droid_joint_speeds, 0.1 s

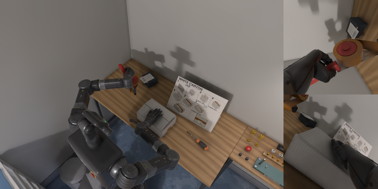R joints 60 16 -93 100 -3 -77 89, 497 48 868, 40 6 -91, 90 13 41, 25, tips 52 105 75, 26 140 101, 5 150 106, -18 144 98, -40 121 86. L joints 78 49 -74 98 14 -96 22, 573 412 1081, 4 83 -56, -100 -2 -9, 16, tips 17 -31 124, 22 -62 126, 4 -62 123, -13 -60 122, -28 -60 109. Torso joints 328. Base. Camera -134 -522 2273, 42 45 -78, 70 -71 -3

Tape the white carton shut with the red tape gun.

[0.01, -0.04, -0.01, -0.20, 0.01, 0.16, 0.01, 0.73, 0.000, 0.000, 0.000, 0.000, 0.000, 0.000, 0.000, 0.000, 0.000, 0.000, 0.000, 0.000, -0.003, 0.012, -0.009, 0.18, -0.17, -0.10, 0.66, -0.13, -0.07, -0.13, 0.98, 0.000, 0.000, 0.000, 0.000, 0.000, 0.000, 0.000, 0.000, 0.000, 0.000, 0.000, 0.000, 0.001, -0.006, 0.010, -0.005, 0.000, 0.000, 0.00]
